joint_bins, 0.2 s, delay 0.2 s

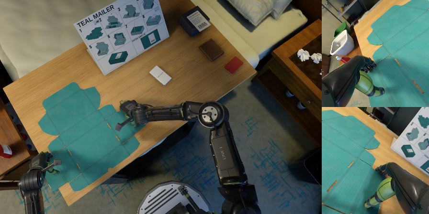R joints 96 26 -123 81 70 -39 72, 601 -117 20, -9 12 -99, 100 2 -9, 96, tips 15 -10 124, 21 104 125, 6 111 124, -13 105 122, -28 103 103. L joints 56 40 -51 74 51 -69 25, 609 288 21, -14 -4 -99, -99 1 14, 70, tips 15 -5 125, 21 -90 126, 4 -90 125, -12 -90 122, -28 -92 108. Torso joints 360. Base. Camera 264 -68 1125, 25 -18 -95, -58 -81 1

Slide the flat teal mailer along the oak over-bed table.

130 141 126 146 116 126 137 233 128 128 128 128 128 128 128 127 128 128 128 128 128 128 128 122 132 128 148 122 123 143 186 128 128 128 128 128 128 128 128 128 128 128 128 128 128 128 128 128 128 128
